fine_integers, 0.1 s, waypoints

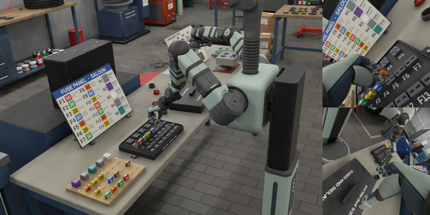R 520 -427 195, 0 0 -100, -14 99 0, 81, tips 13 -10 103, 18 89 104, 3 90 105, -11 90 102. L 512 28 74, 5 1 -100, -100 -5 -5, 2, tips 13 -31 105, 20 -47 105, 2 -44 105, -9 -36 47. Base. Camera -356 1321 920, 48 -75 -44, -86 -51 -6
51986,-42743,19515,2173,-31316,-65,8060,1253,-1034,10329,1775,8898,10428,331,8962,10528,-1054,8989,10218,51172,2781,7380,-22499,21376,-497,211,1316,-3098,10471,1960,-4717,10519,195,-4421,10490,-869,-3576,4700,0,0,0

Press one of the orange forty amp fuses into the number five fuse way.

51967,-42634,19571,2133,-31324,-45,8060,1251,-1032,10330,1776,8897,10428,329,8961,10529,-1056,8988,10219,51202,2756,6474,-22520,21343,-575,0,1473,-4898,9783,1813,-3943,10206,417,-3629,10038,-867,-3579,4692,44,4,-4
